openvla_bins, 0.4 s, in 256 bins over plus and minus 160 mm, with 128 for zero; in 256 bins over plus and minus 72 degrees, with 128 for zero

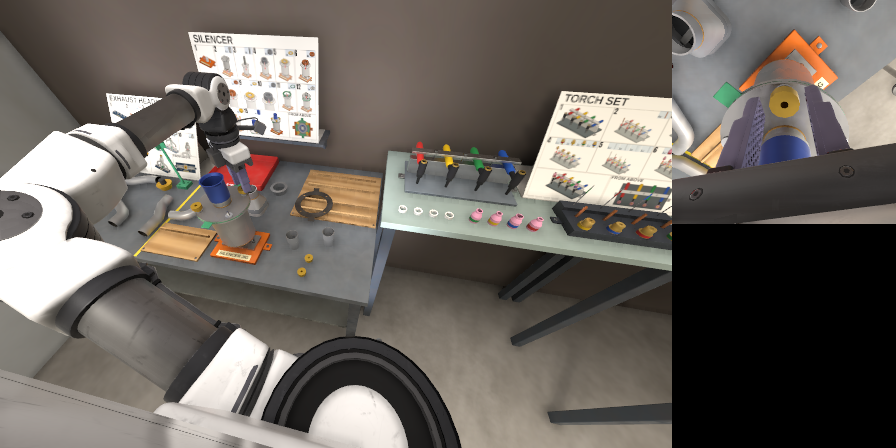R -252 -108 615, 0 67 75, 72 52 -46, 35. Base. Head 11 49. Camera 610, 0 -66 -75

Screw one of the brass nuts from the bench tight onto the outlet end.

126 134 132 128 111 109 0 128 128 128 128 128
